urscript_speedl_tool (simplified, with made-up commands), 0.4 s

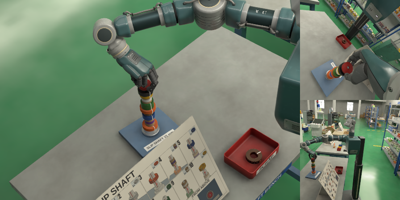R -114 1136 1132, 0 100 1, 89 0 -46, 32, tips 13 24 124, 24 73 125, 5 70 124, -10 40 62, -21 39 56. Base. Camera 1396, -6 73 68, 100 8 0

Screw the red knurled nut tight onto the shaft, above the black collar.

speedl(in_tool([0.004, 0.003, 0.003, 0.01, 0.00, 1.96]), a=5)
rq_move(209)
set_thumb([-0.001, -0.027, 0.017])
set_index([0.001, 0.015, 0.007])
set_middle([0.002, 0.013, 0.006])
set_ring([0.000, -0.001, -0.004])
set_little([-0.001, 0.000, -0.005])
set_base([0.000, 0.000, 0.000])
